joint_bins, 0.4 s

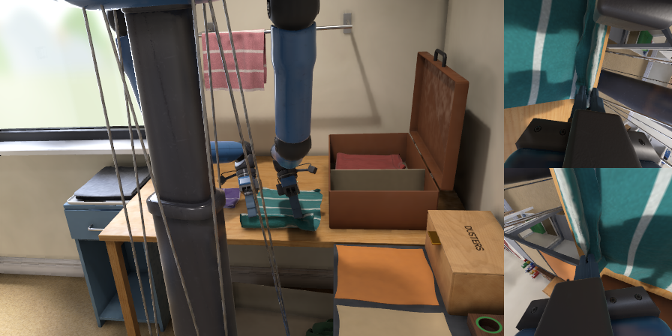R joints -25 9 63 -8 -109 -82, 322 -134 812, -48 -37 -80, 81 17 -56, 3. L joints -22 3 71 29 -97 -54, 291 15 813, -52 -31 -80, -80 -17 58, 11. Torso joints 811. Base. Camera -895 -507 1516, 85 37 -38, 37 -93 -8

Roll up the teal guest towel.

132 151 84 128 140 126 10 137 152 80 132 130 114 22 128 128 128 128
